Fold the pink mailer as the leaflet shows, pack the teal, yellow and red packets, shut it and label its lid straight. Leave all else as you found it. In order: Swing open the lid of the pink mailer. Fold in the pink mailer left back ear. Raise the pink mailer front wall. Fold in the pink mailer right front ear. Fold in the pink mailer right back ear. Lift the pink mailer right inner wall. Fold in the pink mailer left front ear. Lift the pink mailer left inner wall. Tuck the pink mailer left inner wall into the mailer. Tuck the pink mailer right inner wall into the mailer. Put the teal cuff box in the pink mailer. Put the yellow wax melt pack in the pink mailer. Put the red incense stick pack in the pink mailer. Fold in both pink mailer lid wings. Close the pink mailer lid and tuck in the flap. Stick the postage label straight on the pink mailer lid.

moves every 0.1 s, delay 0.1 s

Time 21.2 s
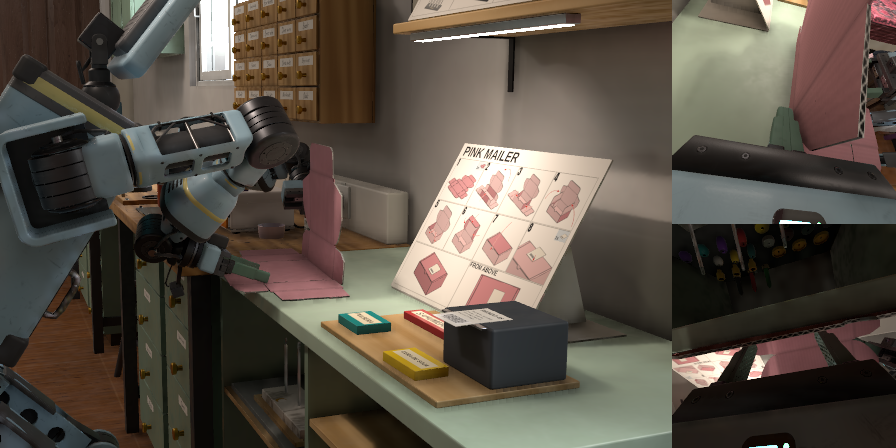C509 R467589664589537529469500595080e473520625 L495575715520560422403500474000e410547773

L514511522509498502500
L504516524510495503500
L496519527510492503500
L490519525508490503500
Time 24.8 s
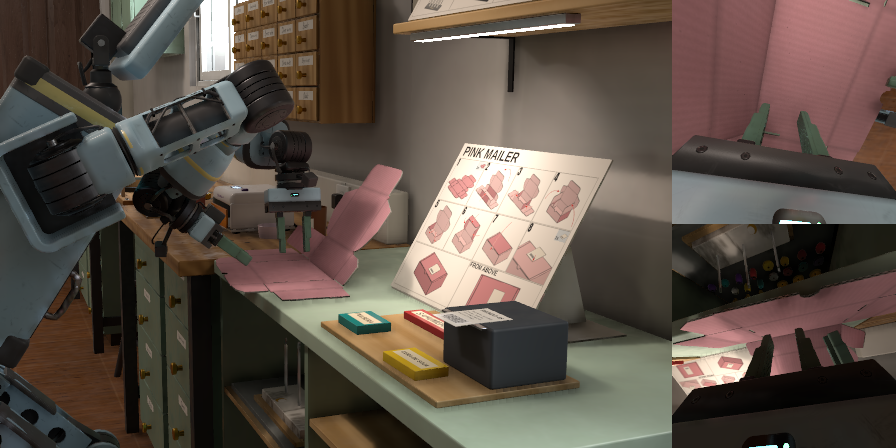C509 R456583668572567521472500596024e470505620 L480588698504598483404500473040e424529762

R472510497497500511483 L501518501
R475517495498500509500 L500512500500500500500
R480521495498500507500
R488523497499500504500
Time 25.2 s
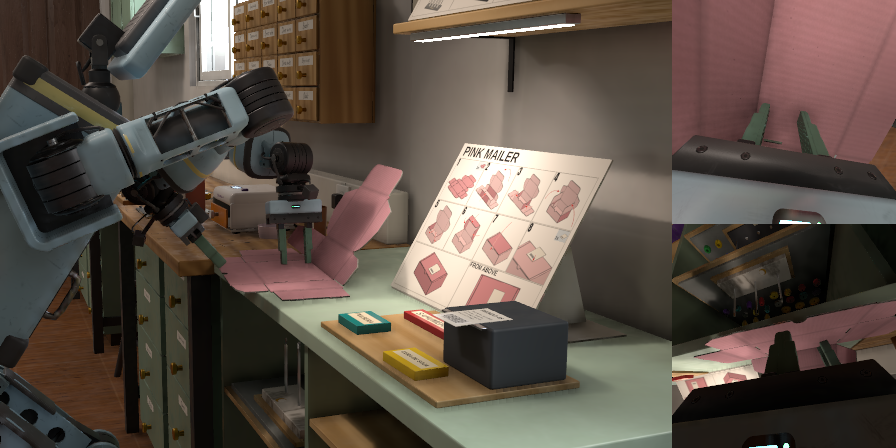C509 R445588667561577517473500596000e470510624 L481591698505598483404500473040e424531762

R494521499
R499513500
R501505500
hold
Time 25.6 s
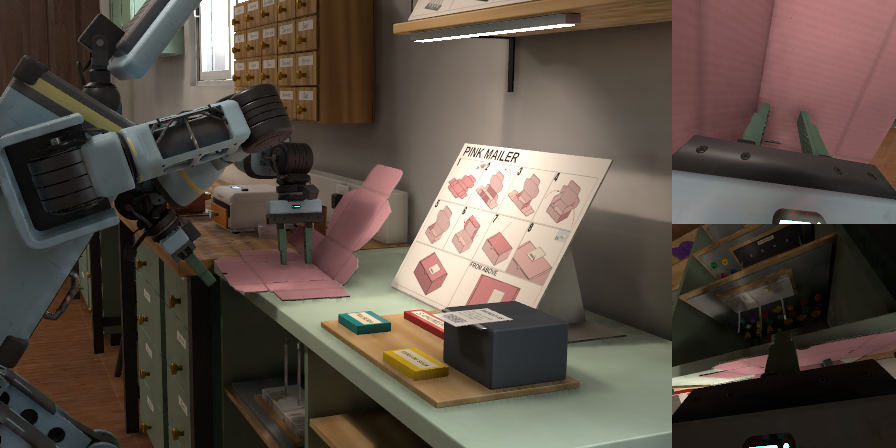C509 R442595666559579517473500596000e470515627 L481591698505598483404500473040e424531762

hold
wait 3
R502501501
hold
hold
